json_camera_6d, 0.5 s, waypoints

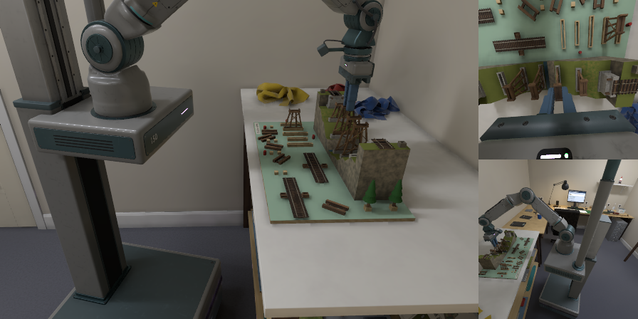R 298 -148 908, 1 88 47, -3 -47 88, 15. Base. Camera 440, 0 -88 -47
{"arm": {"position": [0.298, -0.148, 0.908], "rotation": [-0.999, 0.021, -0.028, -0.034, -0.470, 0.882], "gripper": 0.015}, "base": [0.000, 0.000, 0.000]}

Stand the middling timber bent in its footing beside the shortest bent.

{"arm": {"position": [0.298, -0.139, 0.913], "rotation": [-0.999, 0.015, -0.031, -0.034, -0.475, 0.879], "gripper": 0.013}, "base": [0.000, 0.000, 0.000]}
